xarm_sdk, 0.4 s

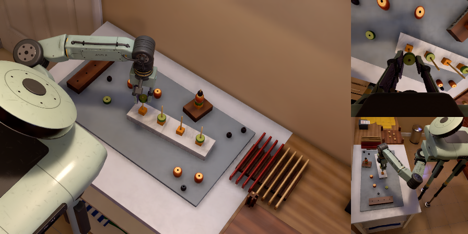R 595 11 145, 0 0 -100, 44 -90 0, 30. Base. Camera -278 -679 1649, 48 30 -82, 60 -80 6
arm.set_servo_cartesian([594.7, 11.0, 145.1, 179.9, 0.1, 26.0])
arm.set_gripper_position(209)
base.move(0.0, 0.0, 0.0)

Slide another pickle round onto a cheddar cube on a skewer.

arm.set_servo_cartesian([596.1, 12.7, 93.6, 179.9, 0.0, 26.0])
arm.set_gripper_position(188)
base.move(-0.2, 0.1, 0.0)
